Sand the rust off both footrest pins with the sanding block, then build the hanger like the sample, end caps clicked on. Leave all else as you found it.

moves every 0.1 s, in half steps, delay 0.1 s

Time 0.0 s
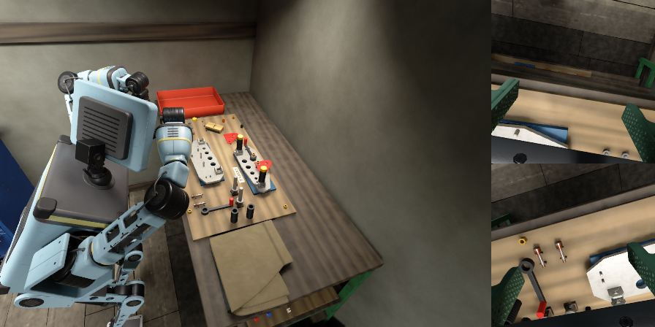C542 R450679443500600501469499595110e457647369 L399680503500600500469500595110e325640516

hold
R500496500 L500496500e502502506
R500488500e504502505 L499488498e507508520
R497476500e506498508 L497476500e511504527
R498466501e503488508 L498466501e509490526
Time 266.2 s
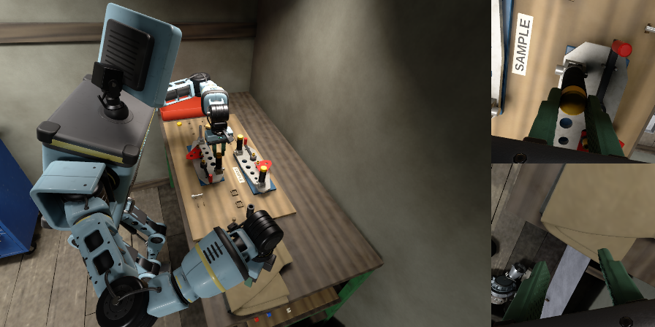C542 R522680332500600500545500589052e455646299 L487690471502600501407502463027e459641543

L500496500
L500492500
hold
hold
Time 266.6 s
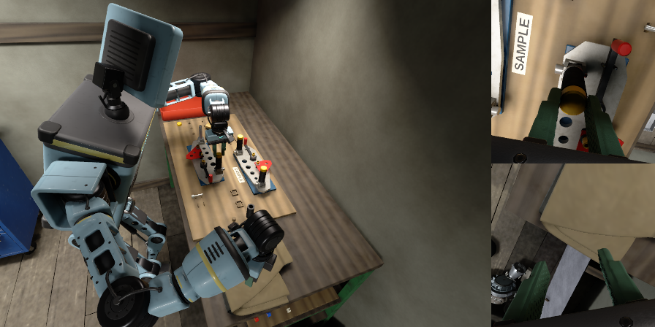C542 R522679332500600500545500589052e455646299 L487689471501600501407501464027e459641542

L500500500
L500502500
hold
L500502500500500500516
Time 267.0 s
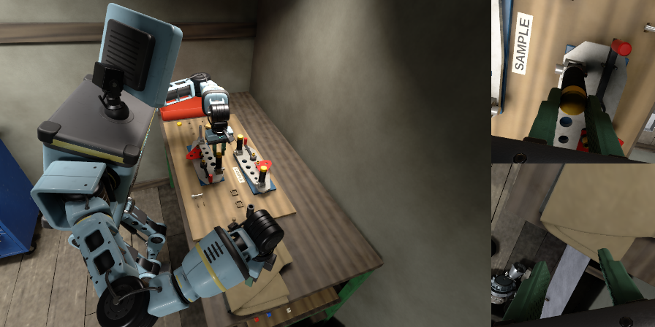C542 R522679332500600500545500589052e455646299 L487690471501600501407501464027e459641542

hold
hold
hold
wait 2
L498476497498498501500
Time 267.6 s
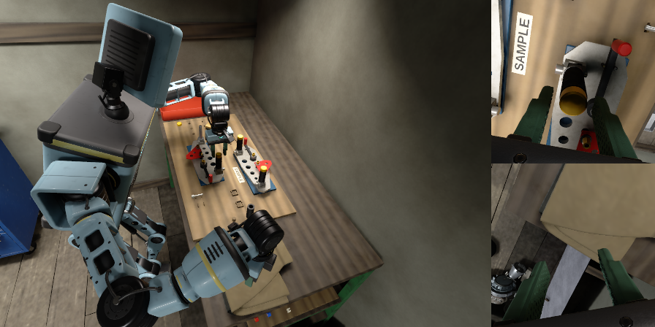C542 R522679332500600500545500589052e455646299 L487690471501600501407501464043e459641542

L492458489498492501496
L476472465499466498500
L462500444498438497500e521484469
L456522433495426496500e525492463
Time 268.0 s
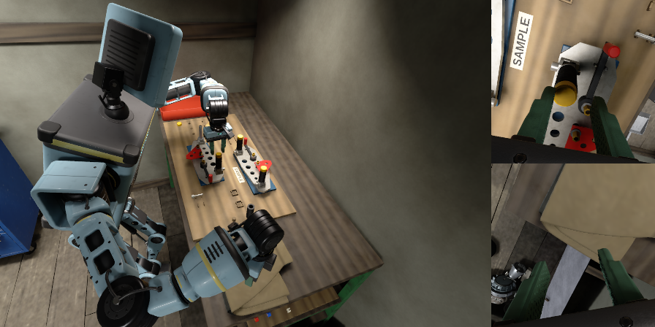C542 R522679332500600500545500589052e455646299 L485684469501600501410501457039e460638540

L456538433494424495500
L457544434495422494500
L457546437496422495500
L457548437498422494500
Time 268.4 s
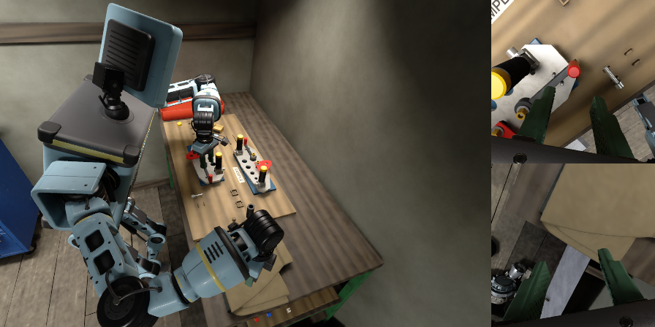C542 R522679332500600500545500589052e455646299 L475691453506600499452502412039e467638531

L459556440498420494500
L462560446500420493500
L472560463500432493500
L486554478499448496500
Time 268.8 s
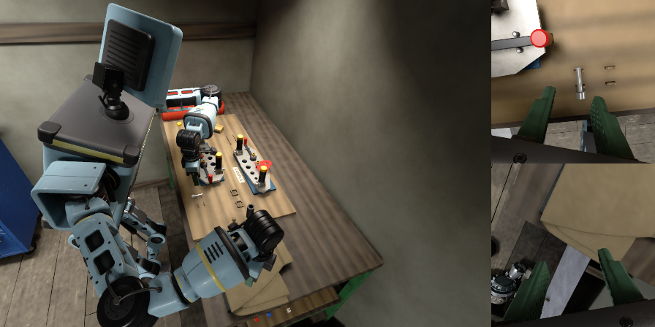C542 R522679332500600500545500589052e455646299 L466703440512599503510502400039e474643514

L494536492500470497500
L499516498500488497500
L500504500500496500500
hold
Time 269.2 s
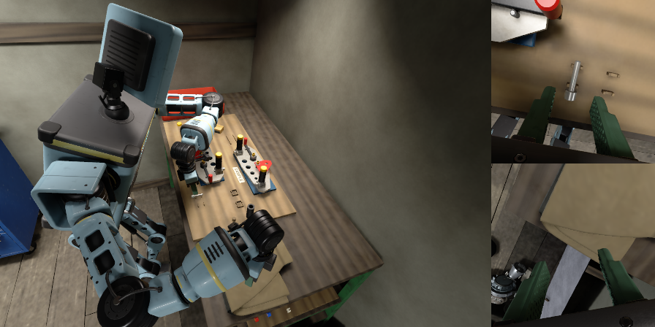C542 R522679332500600500545500589052e455646299 L464711437514599506535501406039e476648507

L500500500
hold
hold
L493506498
L486514495
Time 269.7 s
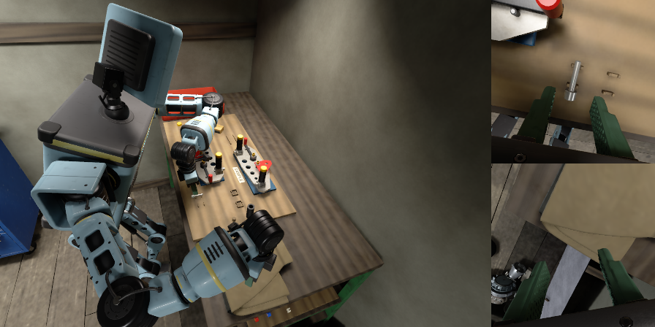C542 R522679332500600500545500589052e455646299 L463712437514599506535501406039e476648508

L485524494
L486532495e502514489
L492536496
L496534498500502500500
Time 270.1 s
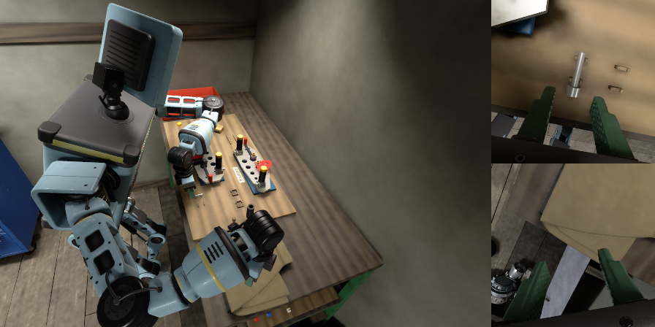C542 R522679332500600500545500589052e455646299 L460716436514599506535501406039e476651505

L500528500
L500520500
L500510500
hold
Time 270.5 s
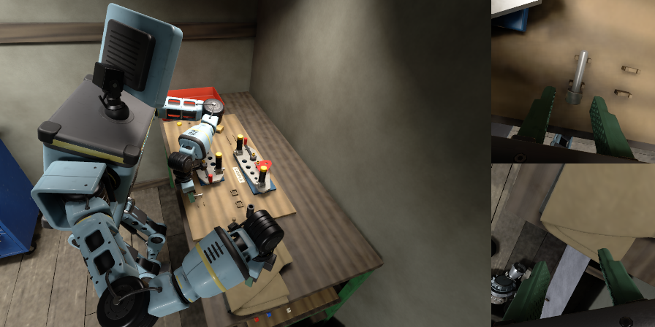C542 R522679332500600500545500589052e455646299 L460723435514599506534501406039e476655504

L500500500499500498462
hold
hold
hold
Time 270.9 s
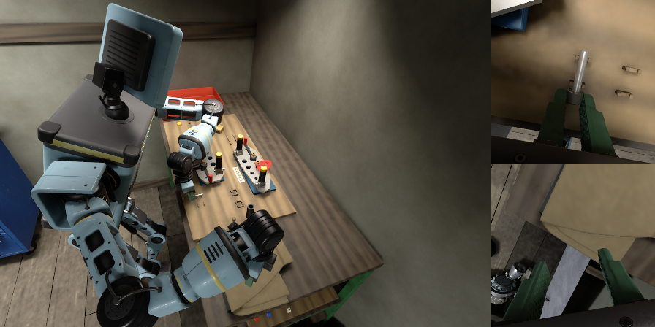C542 R522679332500600500545500589052e455646299 L460723435514599506534500406015e476655505

hold
hold
L501472502
L501440504500504500500
L504420522501522502500
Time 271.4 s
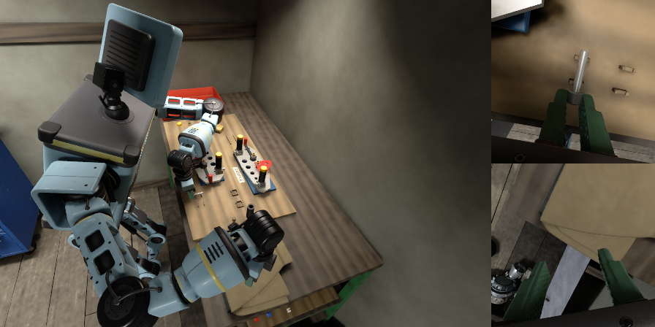C542 R522679332500600500545500589052e455646299 L460719436515599505534500406015e476654505

L509414541501544502500e488434560
L512426562500562500500e474440591
L514444575500576500500e458460610
L515460579500580500500e445474612
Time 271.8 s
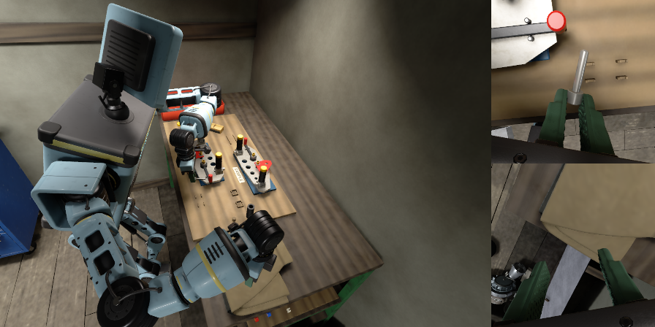C542 R522679332500600500545500589052e455646299 L462702446515599500497501400015e473641518

L513470580501576502500
L513476580500574500500
L515484579500574500500
L514488577502572499500
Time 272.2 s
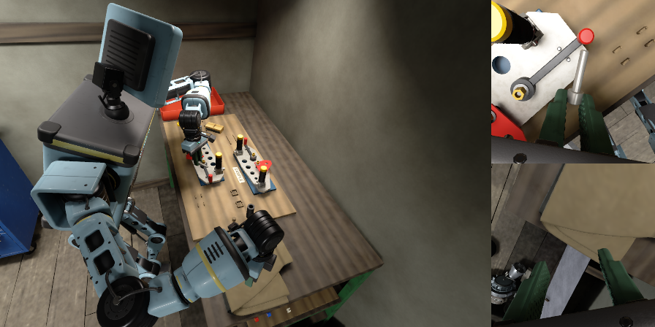C542 R522680332500600500545500589052e455646299 L465695464512599492442500418015e458638543

L512488579502572499500
L513490580502572499500e419506565
L513492580500570500500e423504551
L512492582501572502500e430504541
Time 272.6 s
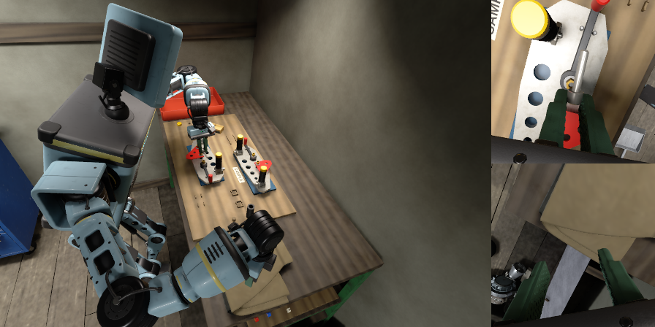C542 R522680332500600500545500589052e455646299 L468693479507599488411501454015e440640559

L512492582502572499500
L513492580502572499500
L513492583500574500500
L514492587500576500500
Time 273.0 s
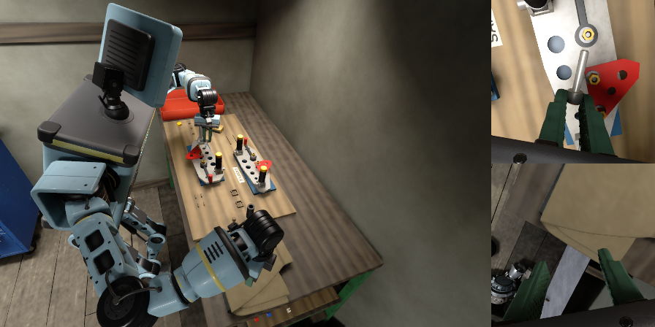C542 R522679332500600500545500589052e455646299 L471691500498599487401500513015e426642567

L514494587502576499500
L514494587502576499500
L514508587502580499500
L514528587502582499500
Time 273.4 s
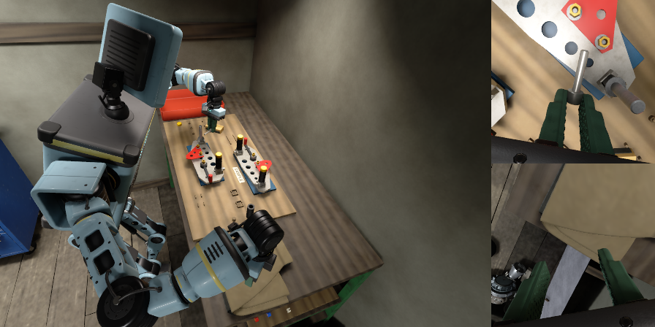C542 R522679332500600500545500589052e455646299 L474690519491599490424500565015e417643570

L512554572503570500500e490506503
L508582540501548502500
L504588515500526500500
L500576503
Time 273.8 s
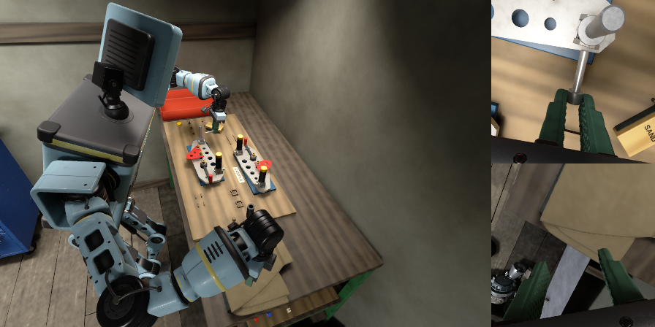C542 R522679332500600500545500589052e455646299 L475701532486599495458499591015e415646571

L500550500500504497500
L500526500
hold
hold
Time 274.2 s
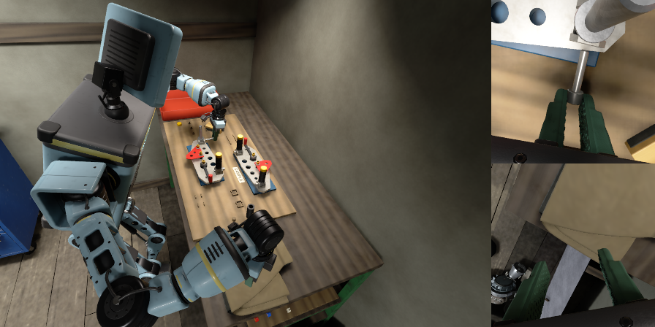C542 R522679332500600500545500589052e455646299 L475714532487599496464499593015e415649571

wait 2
L499500498
L498500497
L495500496500502500500
L492500496
